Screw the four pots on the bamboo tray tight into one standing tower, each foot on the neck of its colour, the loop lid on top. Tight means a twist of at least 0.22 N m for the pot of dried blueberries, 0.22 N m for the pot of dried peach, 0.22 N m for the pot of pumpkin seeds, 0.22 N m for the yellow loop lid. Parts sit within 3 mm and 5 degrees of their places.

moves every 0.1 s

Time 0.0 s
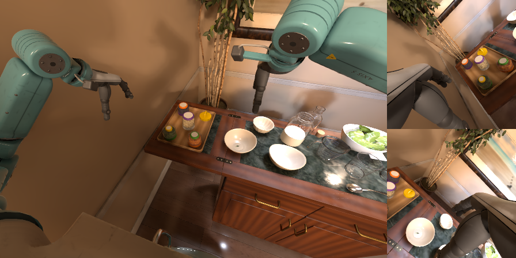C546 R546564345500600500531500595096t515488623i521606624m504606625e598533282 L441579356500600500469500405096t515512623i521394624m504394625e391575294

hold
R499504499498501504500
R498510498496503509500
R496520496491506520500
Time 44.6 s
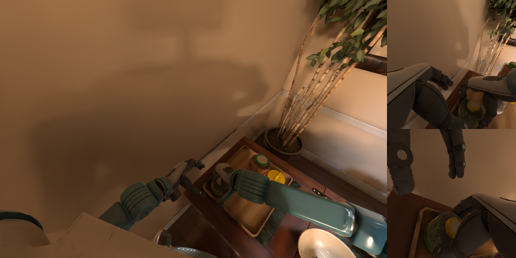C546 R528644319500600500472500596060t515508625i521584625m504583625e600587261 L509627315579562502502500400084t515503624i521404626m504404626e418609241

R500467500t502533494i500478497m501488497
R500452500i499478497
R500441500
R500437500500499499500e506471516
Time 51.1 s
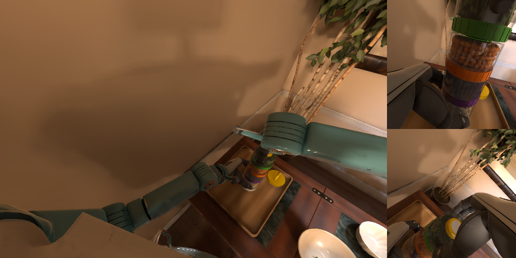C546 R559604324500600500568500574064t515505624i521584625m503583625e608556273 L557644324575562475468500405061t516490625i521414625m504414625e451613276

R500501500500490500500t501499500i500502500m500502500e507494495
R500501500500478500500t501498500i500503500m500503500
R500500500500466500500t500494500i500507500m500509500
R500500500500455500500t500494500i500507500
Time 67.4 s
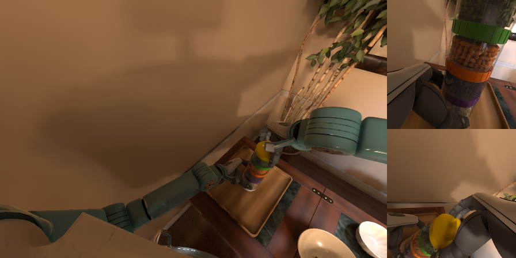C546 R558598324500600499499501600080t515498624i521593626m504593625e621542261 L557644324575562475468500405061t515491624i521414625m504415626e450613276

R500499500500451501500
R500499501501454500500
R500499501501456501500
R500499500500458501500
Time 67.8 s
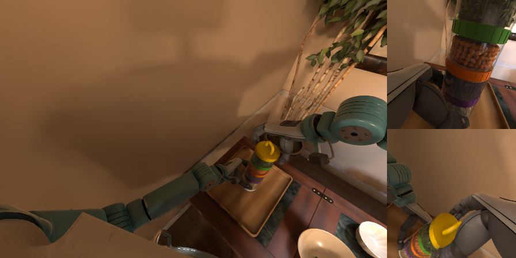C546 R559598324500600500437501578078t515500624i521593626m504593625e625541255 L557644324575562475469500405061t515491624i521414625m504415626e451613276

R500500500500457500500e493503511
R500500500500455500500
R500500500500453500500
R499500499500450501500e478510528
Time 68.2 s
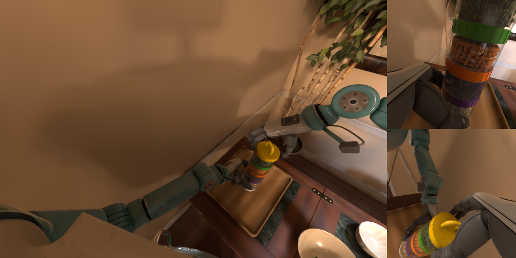C546 R559598324501600500403501526078t515500624i521593626m504593625e621544261 L557644324575562475469500405061t515491624i521414625m504415626e451613276

R499500499500447501500
R500500500501445500500
R500500499501448500500
R500500499500457499500e467497527
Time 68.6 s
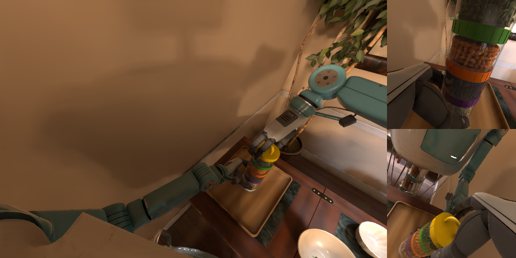C546 R559598324499600500412499453078t515500624i521593626m504593625e608547275 L557644324575562475469500405061t515491624i521414625m504415626e451613276

R501500500500470499500t500505500i500496500m500495500
Rt500510500i500490500m500490500
R501501500500499499500t500512500i500489500m500488500
R500500500500506499500t500503500i500499500m500499500
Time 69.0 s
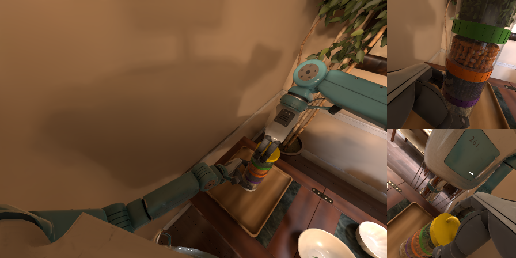C546 R559598324500600500427500432064t515507624i521586626m504586625e602546279 L557644324575562475469500405061t515491624i521414625m504415626e451613276

R500500500500513500500t501510500i499496500m500499500
R500500501500523500500t502522498i499488499m500495499
R500501500500535500500t503531495i499480498m500490498e528499478
R500501500500545500500m500489498
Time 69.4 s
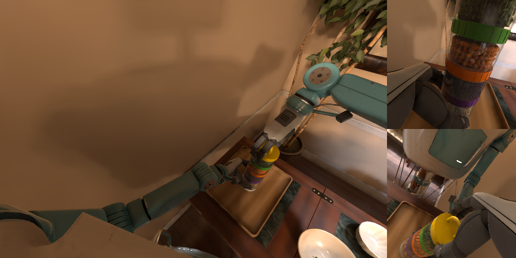C546 R559598324500600500409500458061t515510624i521586625m504586625e609546274 L557644324575562475468500405061t515491624i521414625m504415626e451613276

R500500500500551500500t502532494i499477497m501486498
R500500501500553500500t502531494e531492465
R500500501500552500500
R500500501501547500500
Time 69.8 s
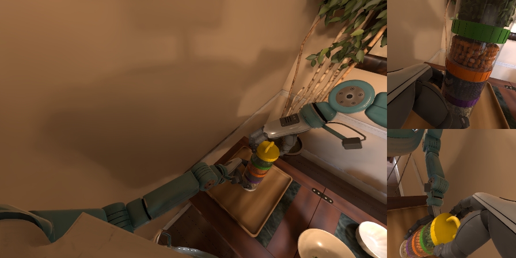C546 R559598324501600500405501530060t515510625i522585625m504585625e621543261 L557644325575562475468500405061t515491624i521414625m504415626e450613276

R500500501501543500500t502530494i499479497m500488498
R500500501500541501500t502529495i499479498 Lt502473496i499519498m501510498
R500501500499540501500t502528495i498480498
R500501500499540500500t502527496i498481498m501489499
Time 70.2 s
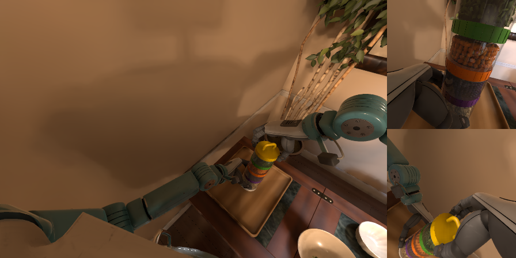C546 R559598324500600500437500578060t515510624i522585625m504585625e625538255 L557644324575562475468500405061t515491624i521414625m505414626e451613276

R500501501500544500500i498482498m501490499
R500500502501547500500t501526496
R500500502501549500500
R501500502500549500500
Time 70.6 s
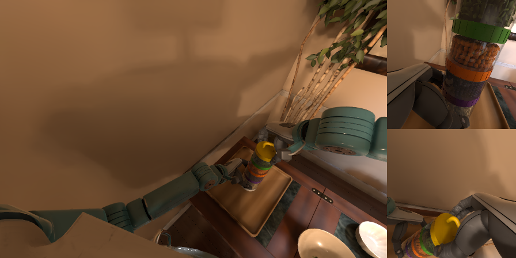C546 R559598324500600500497500600060t515510624i521585625m504585625e621540261 L557644324575562475468500405061t515491624i521414625m505414625e451613276

R500500502500545500500e476503530
R500500502500539500500
R501500501500532500500
R501500500500526500500 Lt502472496i499520498
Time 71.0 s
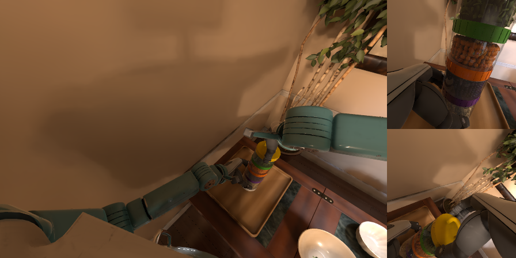C546 R559598324500600500551500586060t511510624i522584625m504585625e612541271 L557644324575562475468500405061t515491624i521414625m505414625e451613276

R501500500500520500500t507527496
R500500500500515499500e489498510
R500500500500509499500
Rt510527496i498483498
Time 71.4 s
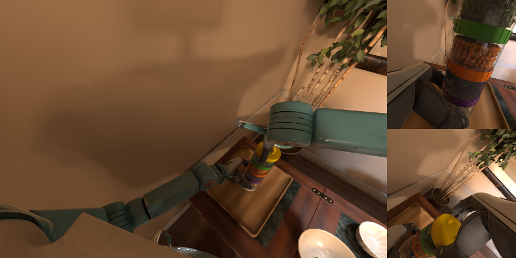C546 R559598324500600500568500574060t510510624i522584625m505585625e608541275 L557644324574562474468500405061t515490624i521414625m505414625e450613277

R501500500500502500500 Lt503471495m500511498
hold
hold
Rt506516499i499490499m500494499 Lt502482498i499513499m500507499
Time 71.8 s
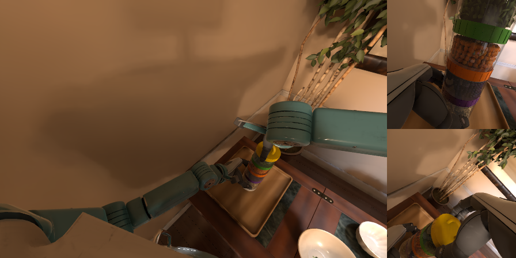C546 R559598324500600500568500573061t512509624i522584625m505585625e608541275 L557644324574562474468500405061t515490624i521414625m505414625e450613277

R500500501500500500500t501503500i500498500m500499500 Lt500497500i500502500m500501500
Rt500499500i500501500m500501500 Lt500501500i500499500m500499500
R500500500500500500500t500499500i500502500m500502500 Lt500502500i500499500m500499500
R500498500t500499500i500503500m500503500 Lt500502500i500499500m500498500
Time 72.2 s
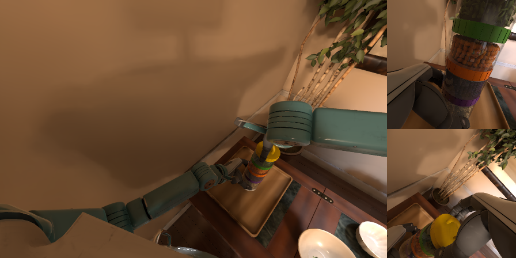C546 R559598325500600500568500574065t511506624i523586625m505586625e608541275 L557644324574562475468500405066t515493624i522412625m505412626e450613277

R500494500500501500500t500499500i500503500m500503500 L499499500t500502500i500498500m500498500
R500488500t501493500i499507500m500507500 L498498501t500509500i500493500m500493500
R501481500500501500500t503488500i499510500m500510500 L495496502t500511500i499488500m499490500
R504468500t504490500i499507500m500507500 L490491504t500508500i500492500m499493500
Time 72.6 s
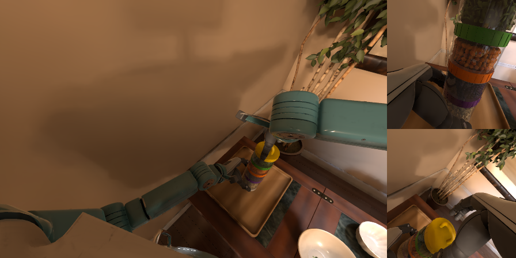C546 R559592325500600500569500573083t513497624i522595625m504595626e608539275 L556643325575562475468500405084t515501624i521402626m505404626e450613276

R510459500500498500500t503496500e509472491 L482486505i500499500m499498500
R526465501500490500500t501501500e524475475 L468477506e487500503
R541477501500481500500e538487458 L455470502e455495505
R552488501500477500500t500502500e542500448 L448472490
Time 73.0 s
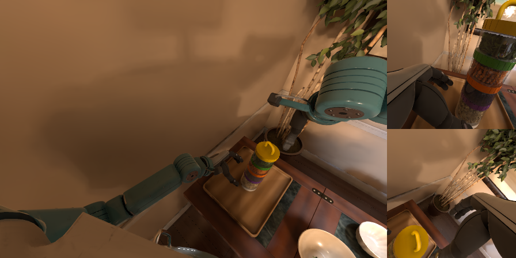C546 R571579325500600500555500584085t515496624i522596625m504596625e617531266 L541633326575562476469500405085t515503624i521403626m504403626e438612277

R552493502500477500500t500501500e537504447 L448479479e464493498
R542497501500481500500 L458487477e457494482
R529498500500486500500 L471492481
R515498501 L485496490
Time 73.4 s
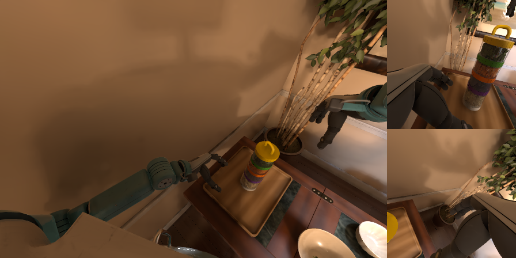C546 R587578326500600500533500595084t515497624i522596625m504596625e628532248 L526628318575562476469500405084t515503624i521403626m504404626e420610272

hold
R501501501500500500500
L500500500
hold
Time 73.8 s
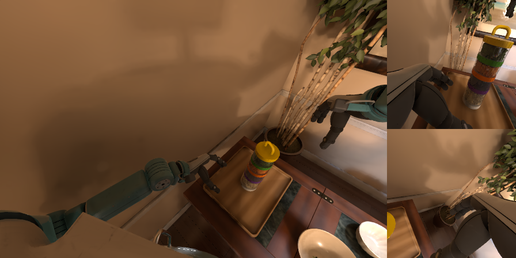C546 R588578326500600500532500595084t515497624i522596625m504596625e629533247 L525627318575562475468500405084t515503624i521403626m504404626e418609271

hold
hold
hold
hold
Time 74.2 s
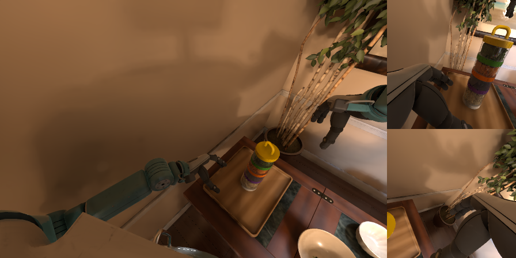C546 R588578326500600500532500595084t515497624i522596625m504596625e629533247 L525627318575562475468500405084t515503624i521403626m504404626e418609271

hold
hold
